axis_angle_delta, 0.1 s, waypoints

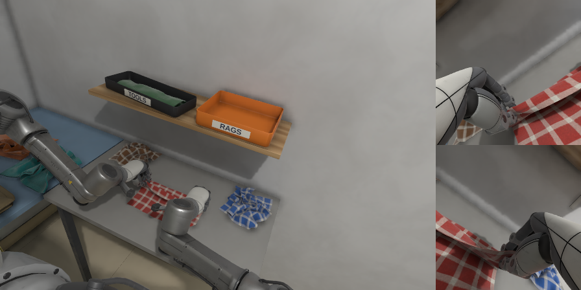R 617 -137 61, 36 0 -93, 93 0 36, 0, tips 17 43 135, 27 54 136, 6 51 135, -11 52 131. L 630 100 56, 36 0 -93, -93 0 -36, 0, tips 18 -45 133, 26 -59 135, 6 -59 136, -11 -53 132. Base. Camera 62 -352 752, 78 25 -57, 38 -91 13

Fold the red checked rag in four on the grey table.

right position: -2.2 0.0 -2.2; rotation: -0.01 -1.00 0.01 2.8; thumb: 0.3 2.2 -0.9; index: -0.5 -1.4 -0.6; middle: -0.1 -0.7 -0.4; ring: 0.0 0.1 0.0
left position: -1.8 0.0 -1.8; rotation: 0.01 -1.00 0.01 3.1; thumb: 0.2 -1.8 -0.8; index: -0.4 1.2 -0.5; middle: 0.0 0.7 -0.3; ring: 0.0 0.0 0.0
base: 0.0 0.0 0.0
